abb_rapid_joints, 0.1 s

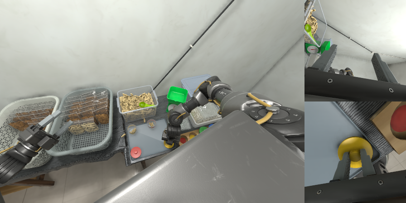R joints 53 41 -116 106 -45 -40 10, 290 -276 25, 1 0 -100, -71 -71 0, 22. L joints 10 21 10 116 -66 3 134, 512 166 411, 50 -86 0, 0 0 100, 75. Torso joints 899. Base. Head -30 52. Camera 115 -38 838, 53 -31 -79, -50 -87 0
T_ROB_R: MoveAbsJ [52.6,40.8,-115.6,106.4,-44.9,-40.0,10.4], vmax, fine, tool0;
T_ROB_R: g_MoveTo 22.4;
T_ROB_L: MoveAbsJ [10.5,21.1,9.7,115.5,-65.7,3.2,133.5], vmax, fine, tool0;
T_ROB_L: g_MoveTo 74.6;
Set_torso [899.2];
Set_base [0.0,0.0,0.0];
Set_head [-30.1,51.9];

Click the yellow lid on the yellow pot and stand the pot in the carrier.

T_ROB_R: MoveAbsJ [52.6,40.8,-115.6,106.7,-45.0,-40.1,10.6], vmax, fine, tool0;
T_ROB_R: g_MoveTo 0.1;
Set_base [0.0,-0.1,0.0];
